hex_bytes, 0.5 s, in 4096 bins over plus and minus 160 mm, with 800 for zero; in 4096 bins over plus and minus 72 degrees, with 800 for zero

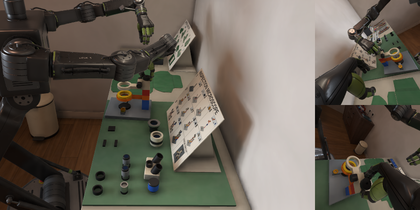R -20 562 1131, 0 100 -1, -72 0 70, 39, tips 15 20 125, 23 73 126, 7 74 125, -10 40 66, -21 39 59. L -49 465 1366, 7 98 -17, -37 18 91, 51, tips 15 -14 124, 24 -80 125, 6 -80 125, -10 -41 66, -21 -39 59. Base. Camera 778, 3 54 84, 100 -6 0

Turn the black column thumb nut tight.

7FC8058017FE80087DD1F80887F7E87FE79B7F37FA7B87F18007FF7EE8008008007FD806802800800800787800800800800800800800800800800800800800800800800800800
